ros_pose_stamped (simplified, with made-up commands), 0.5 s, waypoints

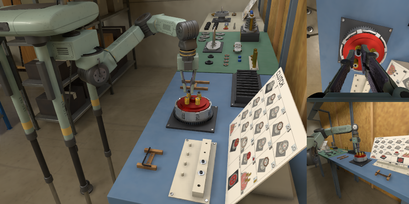R 664 18 135, 0 0 -100, 98 19 0, 15. Base. Camera 834 -919 605, -29 82 -49, 95 29 -8
pose: {position: {x: 0.6639, y: 0.0184, z: 0.1352}, orientation: {x: 0.635, y: 0.772, z: 0.002, w: 0.000}}
gripper: {position: 0.0150}
base: {forward: 0.0000, left: 0.0000, turn_left: 0.000}

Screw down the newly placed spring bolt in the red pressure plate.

pose: {position: {x: 0.6639, y: 0.0181, z: 0.1350}, orientation: {x: 0.556, y: 0.831, z: -0.002, w: 0.001}}
base: {forward: -0.0001, left: 0.0000, turn_left: 0.000}
